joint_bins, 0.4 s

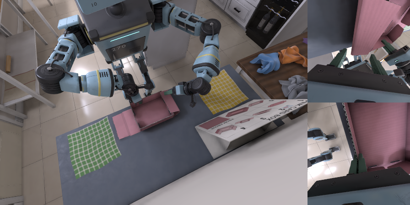R joints 134 24 -117 113 91 -57 -4, 448 -57 42, 7 14 -99, 100 0 7, 2. L joints 120 34 -104 77 139 -82 25, 498 130 87, -50 -49 -72, 0 -83 56, 70. Torso joints 377. Base. Camera 870 -93 819, -44 13 -89, 39 92 -6

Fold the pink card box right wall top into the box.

128 128 128 128 128 128 128 0 122 114 128 122 127 135 132 133 128 128 128 128
